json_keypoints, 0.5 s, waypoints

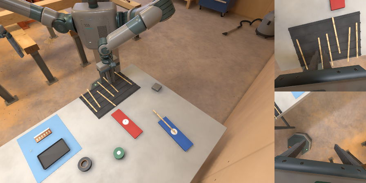R 420 -459 1087, 0 0 -100, 0 -100 0, 128. L 488 94 902, 0 1 -100, 59 -81 0, 15. Base. Camera 1165 210 1608, -63 5 -77, 8 100 0
{"right": {"points": [420.2, -459.2, 1207.3, 419.8, -384.9, 1087.5, 419.9, -532.9, 1087.1]}, "left": {"points": [488.0, 93.8, 1022.4, 498.9, 80.3, 902.4, 478.1, 108.5, 902.4]}, "base": [0.0, 0.0, 0.000]}

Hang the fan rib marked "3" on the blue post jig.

{"right": {"points": [420.0, -458.9, 1207.4, 419.7, -384.7, 1087.5, 419.8, -532.7, 1087.3]}, "left": {"points": [482.6, 88.0, 983.4, 493.2, 73.9, 863.4, 472.4, 102.2, 863.3]}}
